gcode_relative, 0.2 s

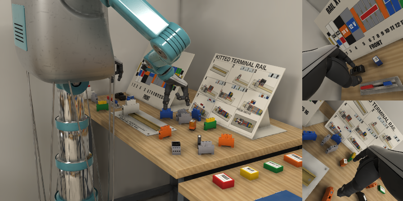R 368 -173 943, 0 0 -100, 100 -1 0, 61, tips 15 -5 124, 15 98 125, 6 44 74. L 353 352 944, 0 0 -100, -93 -36 0, 18, tips 15 -24 124, 15 -70 125, 6 -43 74. Base. Camera -498 -1468 1402, 48 83 -27, 87 -50 0

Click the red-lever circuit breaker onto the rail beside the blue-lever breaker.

T1 G91 G1 X0.0 Y0.0 Z0.0 A0.0 B0.0 C0.0 S60.8
T2 G91 G1 X4.3 Y28.6 Z7.1 A-0.6 B-1.4 C10.8 S19.6
